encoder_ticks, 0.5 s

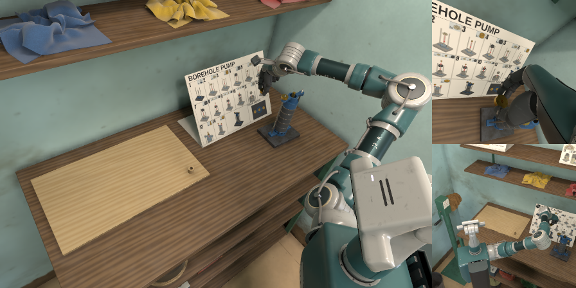R joints 38 137 -50 102 -89 60 -119, 252 -658 269, 0 -1 -100, 27 -96 1, 21, tips 15 30 124, 23 64 126, 6 66 125, -10 43 56, -22 42 51. Torso joints 702. Base. Camera 340 260 886, 4 -69 -72, -98 -18 12
2481,3603,1479,3208,1039,2734,695,21,15,30,124,23,64,126,6,66,125,-10,43,56,-22,42,51,702,0,0,2048

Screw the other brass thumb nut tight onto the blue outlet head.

2659,3624,1372,3081,1095,2747,383,6,16,40,121,23,59,124,6,60,123,-10,42,56,-22,42,50,702,0,0,2048
